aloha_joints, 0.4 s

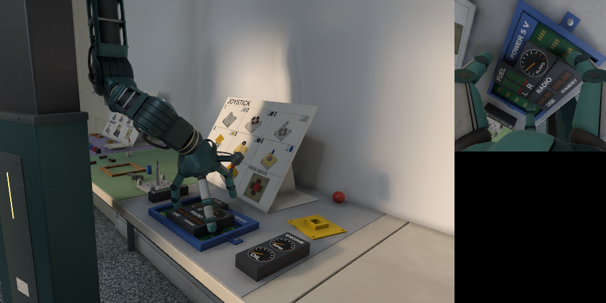R joints 113 1 81 53 -87 81, 81 -312 843, 21 -8 -97, -92 33 -23, 136, tips 0 -77 153, 66 38 153, -66 38 153. Torso joints 832. Base. Camera -470 -682 1122, 84 49 -22, 51 -86 3
[1.967, 0.012, 1.409, 0.929, -1.518, 1.418, 0.92, 0.000, -0.077, 0.153, 0.066, 0.038, 0.153, -0.066, 0.038, 0.153, 0.832, 0.000, 0.000, 0.000]

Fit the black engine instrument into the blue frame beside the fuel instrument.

[1.963, 0.010, 1.417, 0.928, -1.519, 1.426, 0.97, 0.000, -0.079, 0.152, 0.069, 0.040, 0.153, -0.070, 0.040, 0.153, 0.832, 0.000, 0.000, 0.000]
